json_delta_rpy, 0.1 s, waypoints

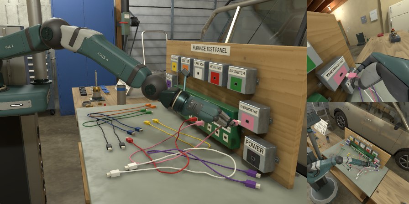R 544 716 154, -7 86 -51, 100 8 -1, 6, tips 16 31 124, 16 59 125, 7 45 63. Base. Camera 1169 291 395, -92 29 -24, 30 95 0

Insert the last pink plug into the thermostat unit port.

{"arm": {"position": {"x": 1.0, "y": 3.1, "z": -0.2}, "rotation": {"roll": 0.1, "pitch": -0.5, "yaw": 0.6}, "grip": 0.00, "thumb": {"thumb_x": 1.0, "thumb_y": 8.0, "thumb_z": -2.0}, "index": {"index_x": 1.0, "index_y": -7.0, "index_z": -2.0}, "middle": {"middle_x": 0.0, "middle_y": 0.0, "middle_z": -0.1}}}
